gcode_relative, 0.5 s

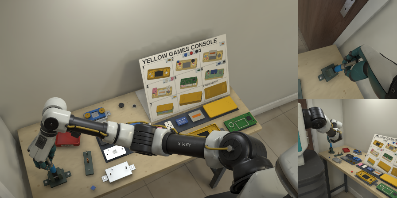R 565 -433 939, 0 0 -100, 70 71 0, 2, tips 10 39 122, 25 61 126, 6 50 122, -10 42 56, -22 42 51. Base. Camera 361 111 1993, -16 -57 -80, -97 22 4

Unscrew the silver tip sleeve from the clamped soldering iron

G91 G1 X-0.1 Y-0.7 Z3.8 A-0.4 B0.0 C10.0 S0.0
M100 (thumb) 5.2 1.4 0.5
M100 (index) -0.4 -4.1 -1.1
M100 (middle) 0.4 -1.3 0.6
